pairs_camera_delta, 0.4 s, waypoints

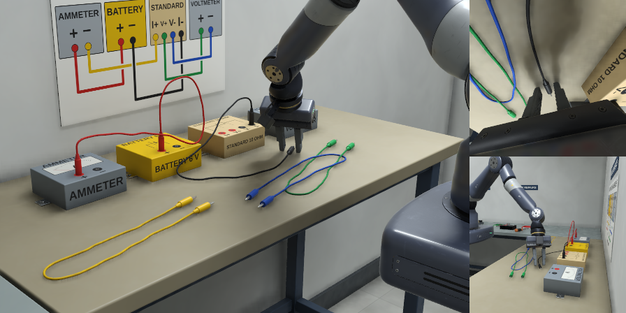R 125 -25 1443, 12 72 68, -95 -11 29, 26. Camera 472, 1 -94 -33

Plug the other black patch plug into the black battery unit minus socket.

position x=+0 y=+7 z=+2 rotation rx=+0.1 ry=+0.0 rz=+0.1
